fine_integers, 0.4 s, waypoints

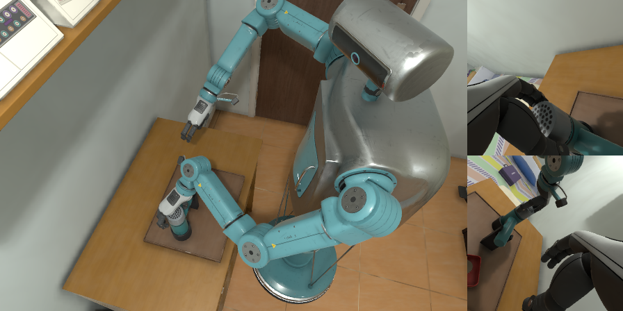R 503 -142 257, 30 6 -95, 38 91 18, 63, tips 15 8 125, 21 86 126, 4 85 126. L 519 148 176, 0 0 -100, -65 -76 0, 69, tips 15 -5 125, 22 -88 126, 4 -89 126. Base. Camera 274 527 1107, 7 -57 -82, -99 -12 0
50323,-14155,25693,5884,27884,1815,6262,1466,766,12455,2147,8553,12571,410,8503,12568,51915,14772,17579,29427,-10942,5,6878,1530,-481,12462,2155,-8843,12582,381,-8875,12580,0,0,0

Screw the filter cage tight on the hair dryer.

50315,-14130,25704,5938,27885,1830,6331,1463,778,12457,2144,8574,12571,413,8523,12571,51717,14748,17579,29550,-10649,-83,6777,1533,-597,12463,2158,-8822,12583,380,-8714,12579,17,15,0
